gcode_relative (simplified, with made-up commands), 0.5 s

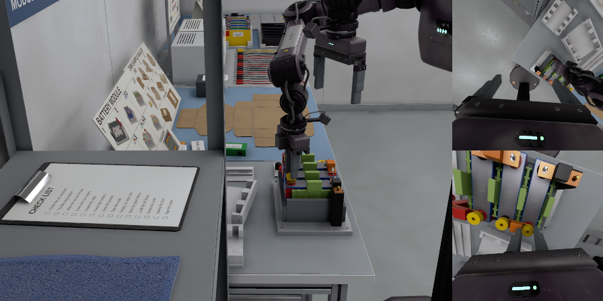R 480 -194 149, -1 0 -100, 22 97 -1, 25. L 512 -6 439, 0 0 -100, 0 -100 0, 110. Base. Camera 1296 849 829, -46 -78 -42, -86 51 -2

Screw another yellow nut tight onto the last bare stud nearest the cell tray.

T1 G91 G1 X-0.3 Y0.8 Z1.3 A0.1 B0.0 C47.9 S39.6
